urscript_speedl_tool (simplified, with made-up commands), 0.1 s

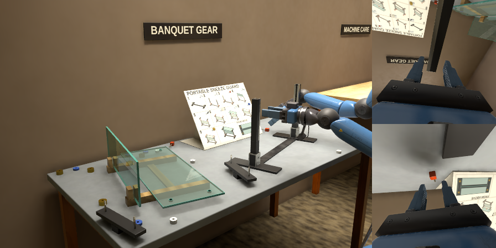R 475 474 1823, -61 71 36, -51 1 -86, 38. L 316 291 1281, -80 0 60, -60 1 -80, 47. Base. Camera 532, -1 25 97, 100 2 0

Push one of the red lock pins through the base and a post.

right: speedl(in_tool([0.037, 0.007, 0.087, 0.00, 0.00, 0.00]), a=5)
right: rq_move(151)
left: speedl(in_tool([0.000, 0.000, 0.000, 0.00, 0.00, 0.00]), a=5)
left: rq_move(127)
set_base([0.000, 0.000, 0.00])
